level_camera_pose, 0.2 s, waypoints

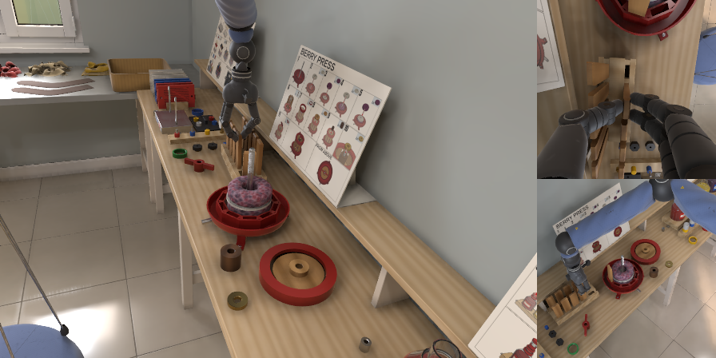R -55 505 1150, 1 100 -1, -96 0 -29, 7, tips 0 -15 176, 15 14 178, -15 14 178. Base. Camera 1452, 4 50 86, 100 -8 0
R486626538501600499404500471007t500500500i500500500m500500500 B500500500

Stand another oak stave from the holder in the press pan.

R486618536500600499403500475000t500514494i500490496m500489496
